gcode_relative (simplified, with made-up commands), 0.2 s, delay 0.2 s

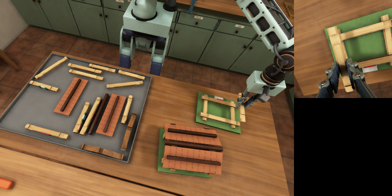R 439 570 113, 0 12 -99, -3 -99 -12, 19. Base. Camera 847 174 671, -49 -5 -87, -23 97 8

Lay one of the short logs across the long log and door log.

G91 G1 X0.4 Y0.6 Z-11.2 A-0.3 B0.1 C0.1 S0.0
